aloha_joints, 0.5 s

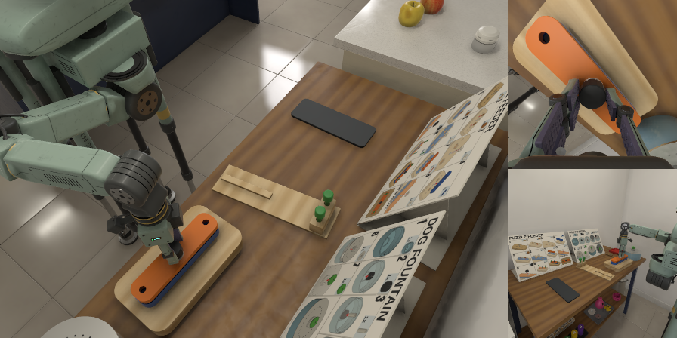R joints 92 111 -75 105 -65 98 151, 597 -256 961, 0 0 -100, 73 -68 0, 37. Torso joints 587. Base. Camera 993 -407 1689, -41 45 -80, 80 59 -8
[1.601, 1.944, -1.316, 1.833, -1.143, 1.707, 2.627, 0.30, 0.587, 0.000, 0.000, 0.000]

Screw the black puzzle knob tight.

[1.597, 1.920, -1.302, 1.837, -1.159, 1.721, 2.477, 0.39, 0.587, 0.000, 0.000, 0.000]
